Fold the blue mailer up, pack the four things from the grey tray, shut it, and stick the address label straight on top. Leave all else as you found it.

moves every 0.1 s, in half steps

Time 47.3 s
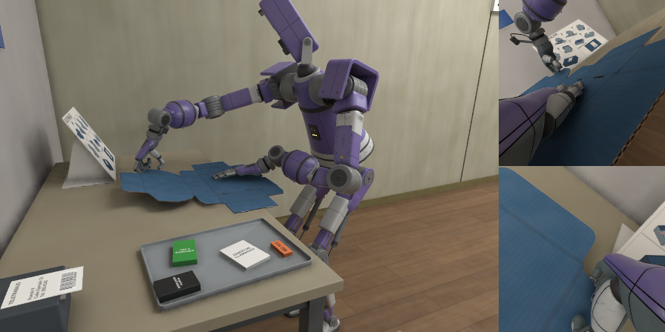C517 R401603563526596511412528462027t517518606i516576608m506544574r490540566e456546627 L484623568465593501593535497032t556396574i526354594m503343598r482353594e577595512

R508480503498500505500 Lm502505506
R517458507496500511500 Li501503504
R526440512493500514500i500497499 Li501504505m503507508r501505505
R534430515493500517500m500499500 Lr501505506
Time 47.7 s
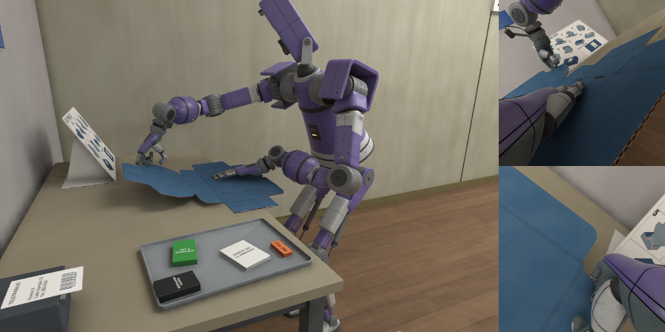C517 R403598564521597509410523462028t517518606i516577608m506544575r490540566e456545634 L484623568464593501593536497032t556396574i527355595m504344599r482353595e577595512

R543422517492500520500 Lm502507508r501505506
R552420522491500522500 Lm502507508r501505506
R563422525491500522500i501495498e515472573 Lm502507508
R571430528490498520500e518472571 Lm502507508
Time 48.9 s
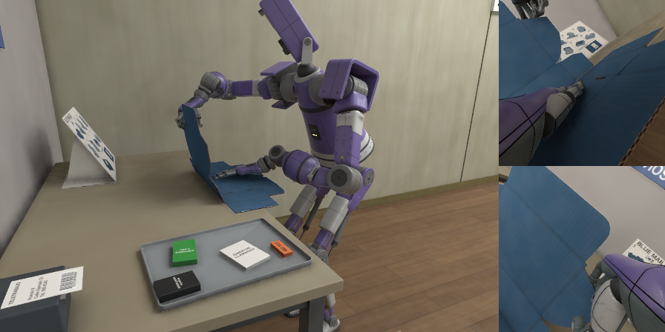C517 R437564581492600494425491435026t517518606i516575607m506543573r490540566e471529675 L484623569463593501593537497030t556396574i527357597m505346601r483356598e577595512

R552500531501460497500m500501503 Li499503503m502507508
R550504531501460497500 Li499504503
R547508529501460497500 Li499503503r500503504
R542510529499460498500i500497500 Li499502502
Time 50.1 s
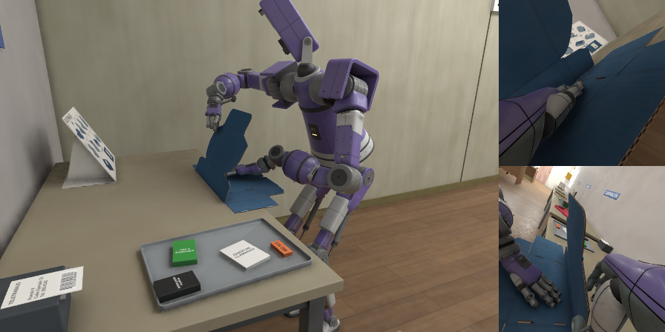C517 R462571595500598479496479402026t517518606i516574607m507544575r490540566e494517694 L484623569463593501593537497030t556396574i527357597m505346602r482355598e577594512

R548554522482472500500i500501500
R553562523479482499500
R551560522481490498500
R543556520486496498500i500500501 Li499502503
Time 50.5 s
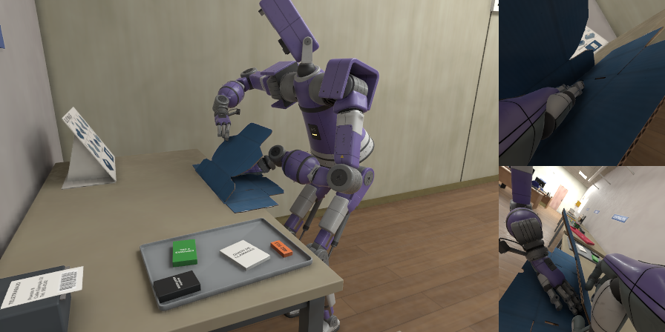C517 R474583600505594465512465407026t517518606i516576607m507543575r490541566e500518697 L484623569463593501593537497030t556396574i527357597m504346601r482355597e577594512

R534550515488498499500 Lm502509508
R529546510490500498500
R519530507 Li499502502m501509509
R508512503498498501500 Li499502503m501507508
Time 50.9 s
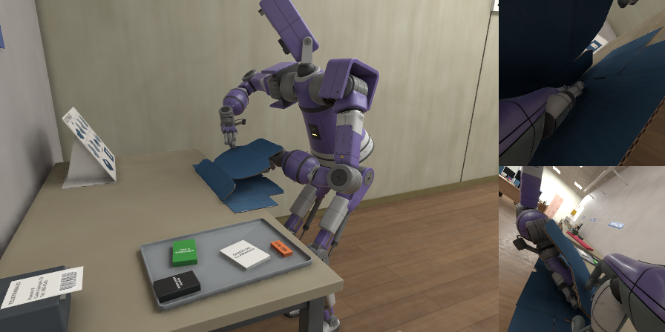C517 R479591602506591459511458410027t517518606i516576608m507543575r490540566e502521698 L484623569464593501593537497030t556396574i527356597m504347601r482355597e577594512

Ri500499500 Lr500503503
Li499501502m502510510
R495498498 Li499502502m502509510
R475474490507500501500
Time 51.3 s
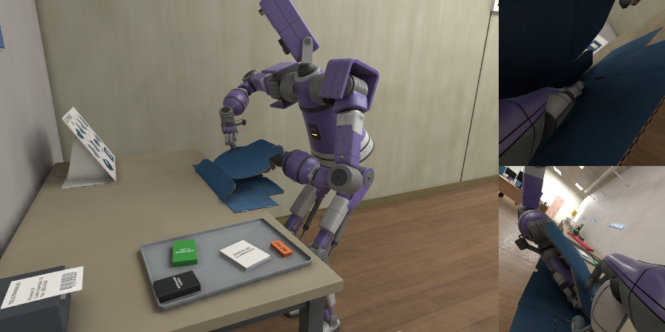C517 R480591602506591458512458410027t517518606i516576608m507543575r490541566e502521698 L484623569463593501593537497030t556396574i526356597m504346601r482355597e577594512

R451450481512500501500 Li499503502
R439438474514500502500i500499499 Li500501501
R433440472514500502500
R425442469 Li500501500
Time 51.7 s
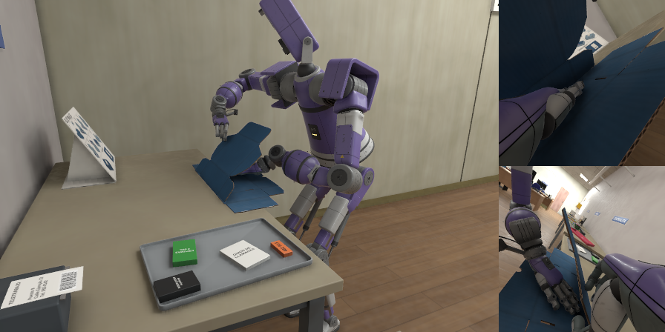C517 R471582598505594466513465407026t517518606i516575607m507543575r490540566e496519695 L484623569463593501593537497029t556396574i527357598m504347602r482356598e577594512

R417448464 Li500501500m501508508
R406456461 Li500501499
R403470460 Li500501499
R403482460 Li500500498
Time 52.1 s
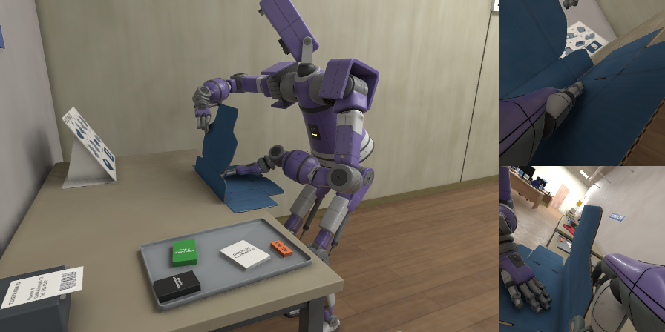C517 R450571590505595468513468406026t517518606i516575607m507543575r490540566e483524687 L484623569463593501593537497029t556396574i527357598m504347602r482356598e577594512

R406494461 Li500499497
R411504462 Li500498496
R417514466 Li500498495r500502503
R426520471 Li500497494r500502503
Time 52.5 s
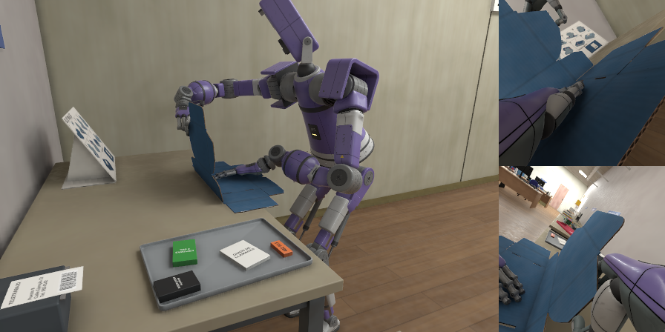C517 R432571582505594468513467406026t517518606i516575607m507543575r490540566e471529675 L484623569464593501593536497031t556396574i527355596m504346601r482355597e577594512

R436524477 Li500497494m501509509
R446526484 Li500501501m501510510
R450524493e477506465
R449526509e482506471 Li500502504
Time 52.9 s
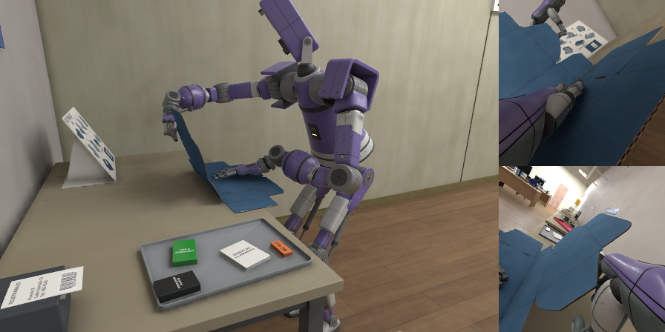C517 R420576578505594468513467406026t517518606i516575607m507543575r490540566e465533666 L484623569464593501593536497031t556396574i527355594m505346601r483354597e577594512

R446524526 Li500502504m501511510r499503503
R453522546 Li500501502m501511511
R468516559503500501500
R502504570505498502500 Li500501501m501511511
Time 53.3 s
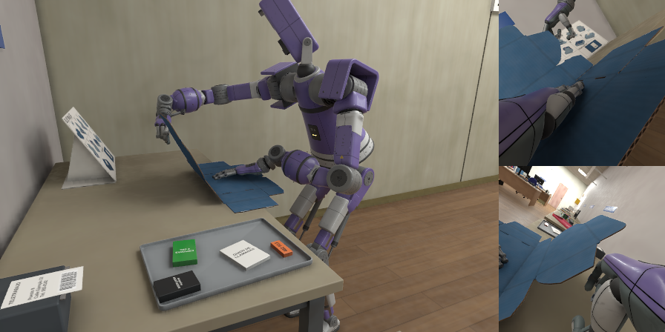C517 R411580587505595468513468406026t517518606i516575607m507543575r490540566e463535663 L484623569464593501593536497030t556396574i527356596m505346601r482355597e577595512

R533494575510498502500
R559484578512496501500 Li500502502m501512512r499503503
R569480576512496501500
R574480578512494501500 Lm500512512
